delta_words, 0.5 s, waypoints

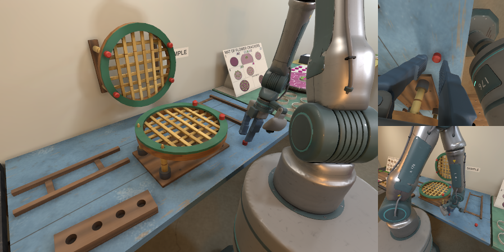R 246 474 648, -26 96 -9, 31 0 -95, 31. Base. Camera 516, 0 54 84, 100 0 0

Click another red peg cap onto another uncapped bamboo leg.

R left 6 down 24 away 1 tipaway 0 B500500500
